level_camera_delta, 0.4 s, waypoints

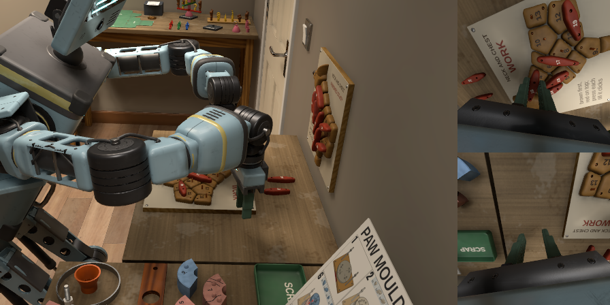R 69 614 884, 1 100 1, -27 -1 96, 34. L 11 625 1108, 0 100 0, -86 0 50, 19. Camera 695, 3 47 88, 100 -6 0

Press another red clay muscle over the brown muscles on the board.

R500499500500500500500 L500504500500500500481
